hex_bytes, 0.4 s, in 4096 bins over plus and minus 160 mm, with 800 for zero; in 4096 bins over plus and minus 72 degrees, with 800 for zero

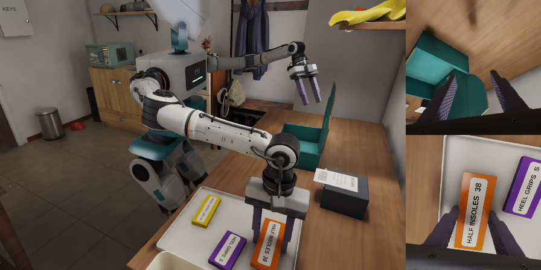R 154 501 414, 0 100 0, -90 0 44, 57. L 489 350 1043, 22 83 -52, 91 1 40, 66. Base. Camera 519, -1 44 90, 100 2 0

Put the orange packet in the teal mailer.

68281B5B280080080091F8008008008008008007B9800800800
